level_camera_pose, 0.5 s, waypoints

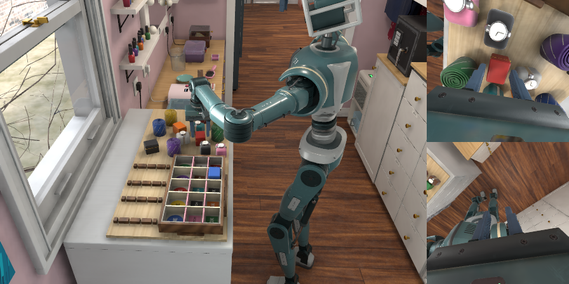R 314 418 1685, -1 100 0, 47 0 88, 30. L -53 784 1212, 0 100 0, -100 0 -8, 49. Base. Camera 843, 0 56 83, 100 0 0
R578604671499600500547500588030 L487696553500600500400500492049 B500500500

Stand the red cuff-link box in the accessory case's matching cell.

L486696553500600500400500492035
